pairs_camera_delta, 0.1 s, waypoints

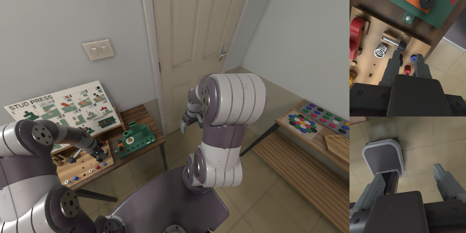R 91 60 653, 0 64 77, 86 -40 33, 94. L -423 220 682, 1 61 79, 74 53 -42, 29. Base. Camera 737, 0 -64 -77

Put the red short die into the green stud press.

R: position x=+1 y=+0 z=+0 rotation rx=+0.1 ry=+0.0 rz=+0.0 | L: position x=-23 y=+9 z=-14 rotation rx=+0.1 ry=-5.9 rz=-6.8 | base forward=+0 left=-1 turn_left=+0.0
